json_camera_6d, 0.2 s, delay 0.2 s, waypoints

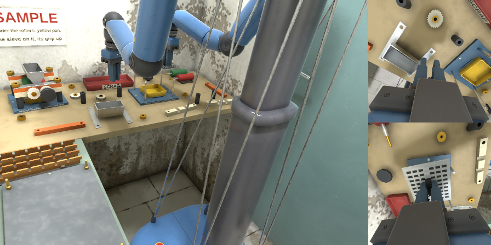R -79 -284 1246, -12 85 52, 56 48 -67, 11. L -292 -187 1105, -12 85 51, 52 -38 76, 15. Base. Camera 572, 12 -85 -51
{"right": {"position": [-0.079, -0.284, 1.246], "rotation": [0.819, -0.211, 0.534, 0.562, 0.484, -0.670], "gripper": 0.011}, "left": {"position": [-0.292, -0.187, 1.105], "rotation": [-0.845, -0.361, 0.395, 0.520, -0.384, 0.763], "gripper": 0.015}, "base": [0.000, 0.000, 0.000]}

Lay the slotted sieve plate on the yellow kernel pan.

{"right": {"position": [-0.131, -0.239, 1.236], "rotation": [0.826, -0.199, 0.528, 0.551, 0.488, -0.677], "gripper": 0.000}, "left": {"position": [-0.291, -0.188, 1.105], "rotation": [-0.845, -0.361, 0.395, 0.520, -0.384, 0.763], "gripper": 0.015}, "base": [0.000, 0.000, 0.000]}
